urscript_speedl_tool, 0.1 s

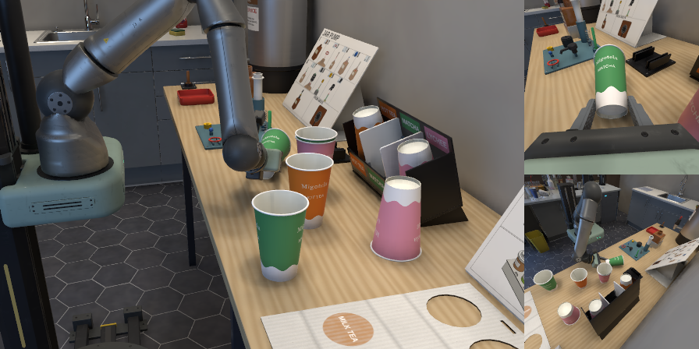R 6 463 1157, 21 46 86, 97 0 -23, 55. Camera 502, 0 39 92, 100 0 0

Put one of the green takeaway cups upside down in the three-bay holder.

speedl(in_tool([0.044, 0.005, -0.023, -0.02, 0.00, -0.04]), a=5)
rq_move(129)
